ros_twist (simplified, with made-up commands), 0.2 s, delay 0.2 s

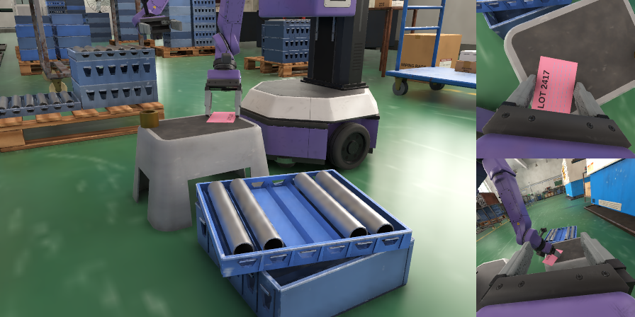R 518 -101 469, 0 100 -7, 100 -1 -8, 94. L 443 156 237, 27 38 -88, 82 -57 0, 76. Camera 928 1144 496, -45 -83 -34, -88 48 -1

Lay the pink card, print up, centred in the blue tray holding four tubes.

right_twist: {linear: {x: 0.000, y: 0.000, z: 0.000}, angular: {x: 0.00, y: 0.00, z: 0.00}}
right_gripper: {position: 0.094}
left_twist: {linear: {x: 0.016, y: 0.133, z: 0.072}, angular: {x: 0.00, y: 0.00, z: 0.00}}
left_gripper: {position: 0.075}
